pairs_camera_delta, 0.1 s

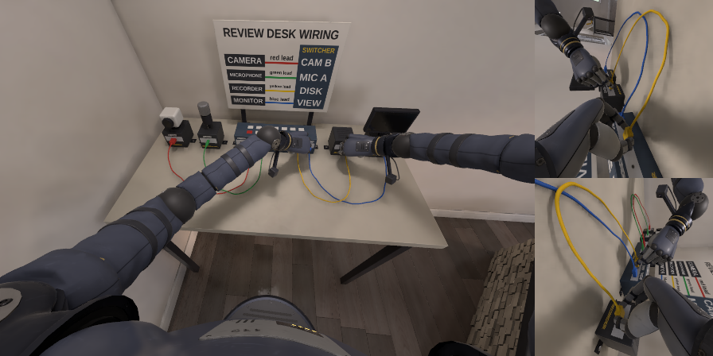R 301 -102 745, 5 -10 99, -100 -5 5, 7, tips 15 31 124, 15 61 126, 6 45 63, -10 43 56, -22 42 51. L 119 -112 753, 6 -9 99, -100 -6 6, 7, tips 16 -31 124, 16 -61 125, 7 -45 62, -10 -43 56, -22 -42 51. Camera 1428, 0 -62 -79

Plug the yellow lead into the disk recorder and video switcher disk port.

R: position x=+1 y=-3 z=+2 grip=-7 thumb thumb_x=+2 thumb_y=+12 thumb_z=-4 index index_x=+2 index_y=-12 index_z=-4 middle middle_x=+0 middle_y=+0 middle_z=+0 ring ring_x=-1 ring_y=+0 ring_z=+0 little little_x=+0 little_y=+0 little_z=+0 | L: position x=-1 y=-3 z=+2 rotation rx=+0.0 ry=-0.1 rz=-0.1 grip=-7 thumb thumb_x=+1 thumb_y=-11 thumb_z=-3 index index_x=+2 index_y=+11 index_z=-3 middle middle_x=+0 middle_y=+0 middle_z=+0 ring ring_x=+0 ring_y=+0 ring_z=+0 little little_x=+0 little_y=+0 little_z=+0
